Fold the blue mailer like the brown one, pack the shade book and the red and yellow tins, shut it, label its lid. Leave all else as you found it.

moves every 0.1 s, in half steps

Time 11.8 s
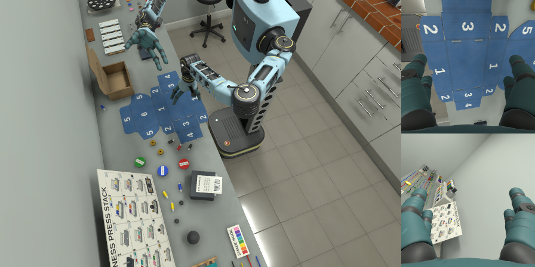C564 R447634390509482402426433506112t519434631i519566631m481566631r481434631e468638516 L478715404483598495407483468112t519566631i519434631m481434631r481566631e536647350

R344742615550574339500e503624595
R392782664562558333500e518612617
R445788710564544330500e534594630
R498760740558532335500e551570640
R547710748548522345500e562546636
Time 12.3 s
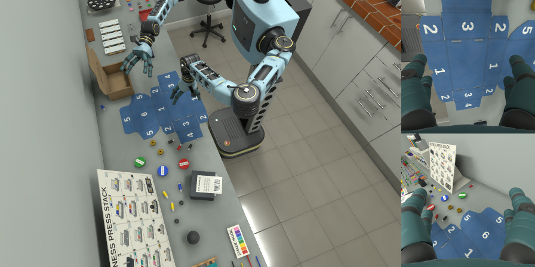C564 R423688423475538411412530538112t519434631i519566631m481566631r481434631e472660540 L477715404483598495407483468112t519566631i519434631m481434631r481566631e536647350

R581652736537514360500e570528626
R600598712529508376500e569512608
R604554680520504395500
R595522646513500414500
R580502609505498434500
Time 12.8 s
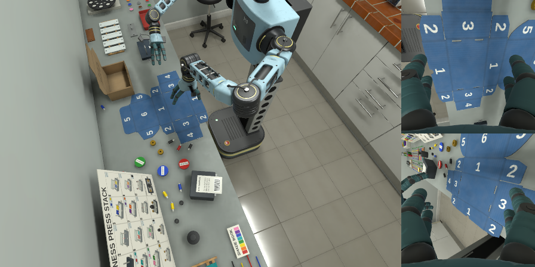C564 R441710465513561422464577553112t519434631i519566631m481566631r481434631e486662563 L478714404483598494407483468112t519566631i519434631m481434631r481566631e536647350

R558494575504496452500
R536492545502498471500
hold
hold
hold
